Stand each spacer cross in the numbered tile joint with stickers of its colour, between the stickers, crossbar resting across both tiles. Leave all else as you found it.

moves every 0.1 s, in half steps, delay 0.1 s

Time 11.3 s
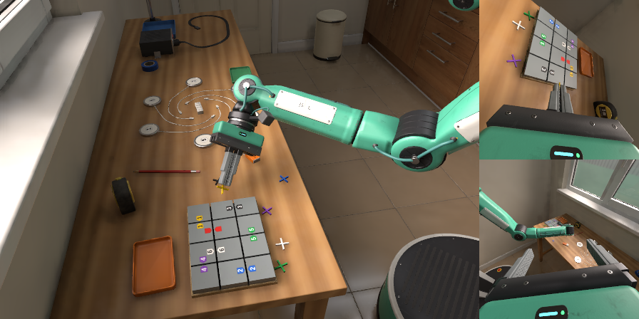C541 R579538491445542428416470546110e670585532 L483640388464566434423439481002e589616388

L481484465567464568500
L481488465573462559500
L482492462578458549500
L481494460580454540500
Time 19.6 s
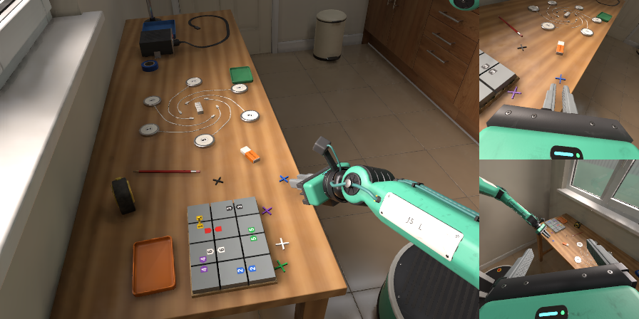C541 R579538490445542428416470546110e670585532 L526647398453557567582500558014e592587281

L493504519
L489510527
L487514528
L488514525
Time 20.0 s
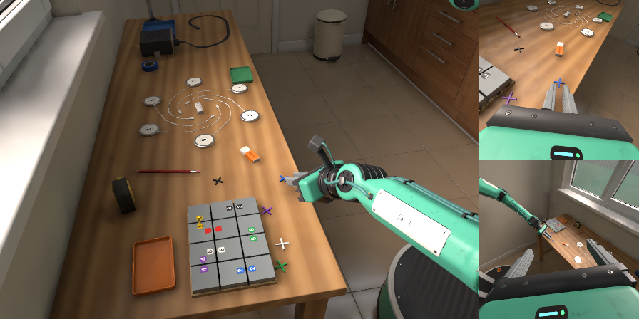C541 R579538490445542428416470546110e670585532 L523649403452556567582500558014e589591286

L489514519
L493510514
L497506509e489506512
Le489500505
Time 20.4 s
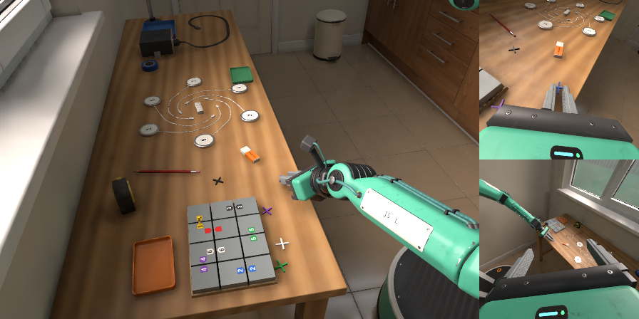C541 R579538490445542428416470546110e669585532 L521652406452557567582500558014e587593289

hold
hold
hold
L503500501500500500486
hold
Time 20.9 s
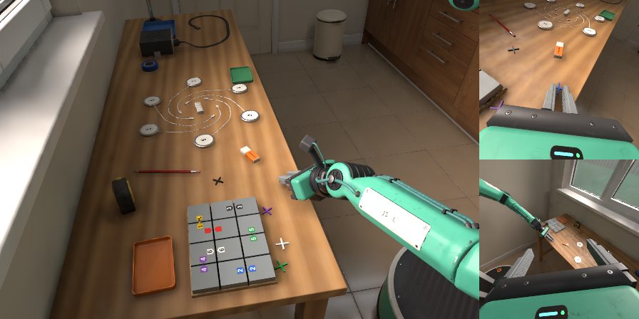C541 R579538490445542428416470546110e669585532 L521652406452557567582500558010e587593289

hold
hold
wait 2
L501490497
L500480493503496493500
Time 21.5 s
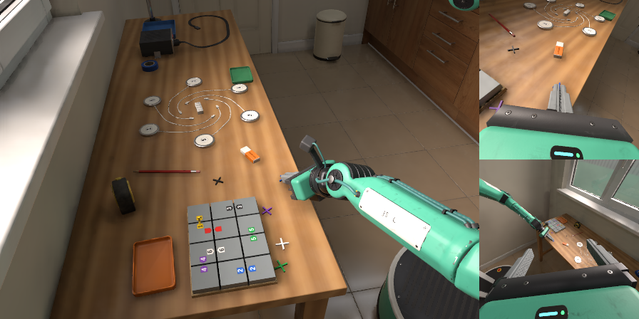C541 R579538490445542428416470546110e669585532 L521652406453557567582500558002e587593289

L494464477512486478500
L487456458519476461500
L480458438526464442500
L477464429531456431500
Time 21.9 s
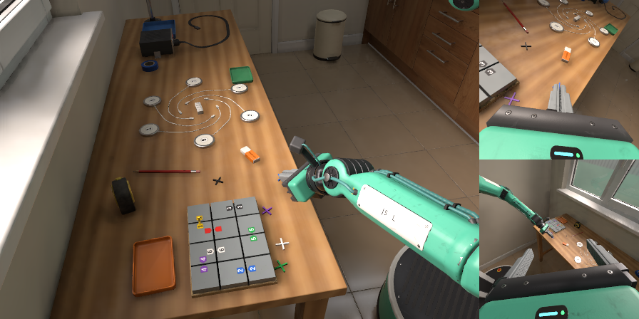C541 R579538490445542428416470546110e669585532 L518644397457561567566470569002e582580283

L478472431529456432500
L479478437524458436500
L478482435521456438500
L478486431519452435500e498452487
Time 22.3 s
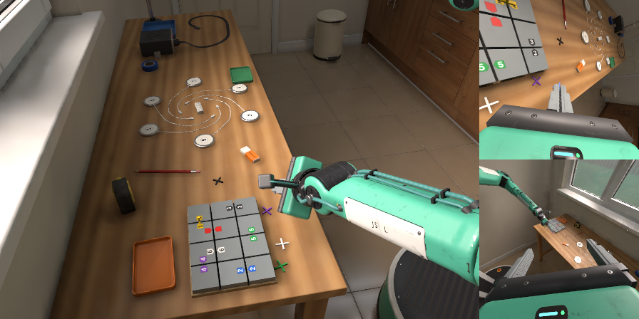C541 R579538490445542428416470546110e669585532 L512639383467567567517434574002e575558278

L478488428519448432500e508472487
L479492425519444427500
L474490421516440427500
L474494421513436429500
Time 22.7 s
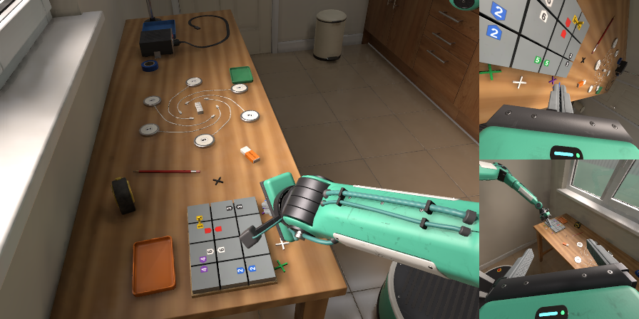C541 R579538490445542428416470546110e670585532 L506638366477573564451434557002e576549275

L474496421511436430500
L478498423508436432500
L480502427504438437500
L479506430501442444500
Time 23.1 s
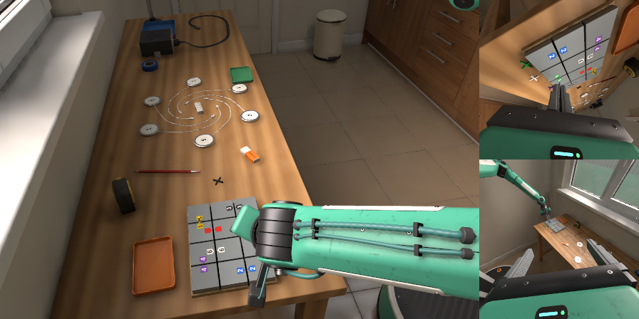C541 R579538490445542428416470546110e670585532 L500638350486579560407469518002e575544275

L482510440501448451500
L489514455499458462500
L493514468498472475500
L497510485499486488500
